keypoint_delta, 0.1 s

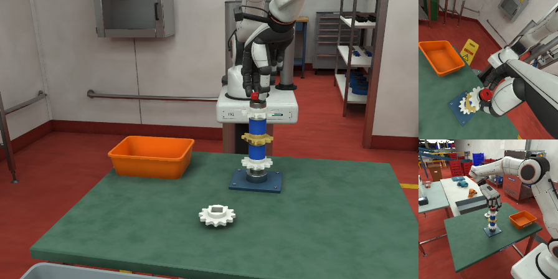R 120 258 1037, -2 100 0, -21 0 98, 44, tips 22 34 176, 34 99 178, 8 100 178, -14 58 94, -30 56 84. Base. Camera 517, -1 35 94, 100 2 0

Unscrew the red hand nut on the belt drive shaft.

R499501501478499506529500492t500504500i500496500m501496500l500500500 B500500500
